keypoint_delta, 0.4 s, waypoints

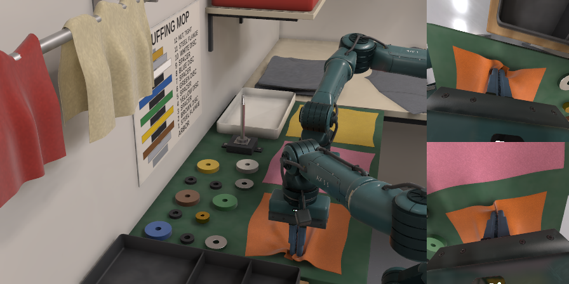R 214 682 1070, -1 100 0, 95 1 -30, 3. L 159 682 889, 0 100 0, -95 0 30, 2. Base. Camera 700, -1 44 90, 100 1 0

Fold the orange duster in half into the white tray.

R500479501505500499496499501 L500480500504499498495499501 B500500500
